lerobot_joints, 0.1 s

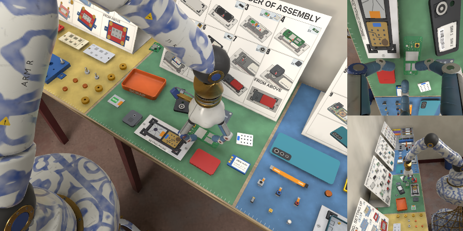R joints -18 39 -35 113 34 37 -14, 481 -80 34, 1 -3 -100, 92 -40 2, 46, tips 0 -31 133, 27 15 134, -27 15 134. Torso joints 538. Base. Camera 141 -272 647, 44 39 -81, 65 -76 -1
{"j1.pos": -18.1, "j2.pos": 38.9, "j3.pos": -34.9, "j4.pos": 113.2, "j5.pos": 33.7, "j6.pos": 37.2, "j7.pos": -14.4, "grip.pos": 32, "thumb_x.pos": 0.0, "thumb_y.pos": -31.1, "thumb_z.pos": 133.3, "index_x.pos": 26.9, "index_y.pos": 15.4, "index_z.pos": 134.5, "middle_x.pos": -26.6, "middle_y.pos": 15.3, "middle_z.pos": 134.0, "t1.pos": 537.6, "forward.pos": 0.0, "left.pos": 0.0, "turn_left.pos": 0.0}

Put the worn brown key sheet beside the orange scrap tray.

{"j1.pos": -27.1, "j2.pos": 34.6, "j3.pos": -38.4, "j4.pos": 121.1, "j5.pos": 30.8, "j6.pos": 33.2, "j7.pos": -8.5, "grip.pos": 28, "thumb_x.pos": 0.0, "thumb_y.pos": -30.3, "thumb_z.pos": 133.9, "index_x.pos": 25.3, "index_y.pos": 14.4, "index_z.pos": 131.9, "middle_x.pos": -25.0, "middle_y.pos": 14.2, "middle_z.pos": 131.9, "t1.pos": 537.6, "forward.pos": 0.2, "left.pos": -0.1, "turn_left.pos": 0.0}
